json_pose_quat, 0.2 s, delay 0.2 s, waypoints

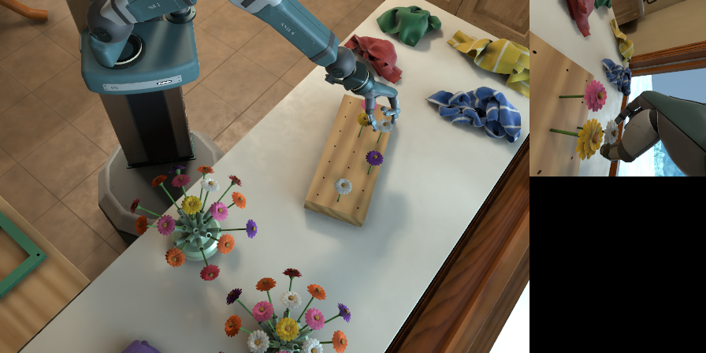R 352 678 142, 55 15 -82, -26 97 1, 27, tips 15 17 124, 15 74 126, 6 43 74. Base. Camera 1047 192 1177, -49 11 -87, 18 98 3
{"arm": {"position": [0.352, 0.678, 0.142], "rotation": [0.297, -0.124, 0.946, 0.042], "gripper": 0.027, "thumb": [0.015, 0.017, 0.124], "index": [0.015, 0.074, 0.126], "middle": [0.006, 0.043, 0.074]}, "base": [0.000, 0.000, 0.000]}

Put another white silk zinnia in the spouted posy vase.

{"arm": {"position": [0.351, 0.679, 0.167], "rotation": [0.299, -0.125, 0.945, 0.038], "gripper": 0.012, "thumb": [0.016, 0.024, 0.123], "index": [0.016, 0.067, 0.125], "middle": [0.007, 0.043, 0.069]}}
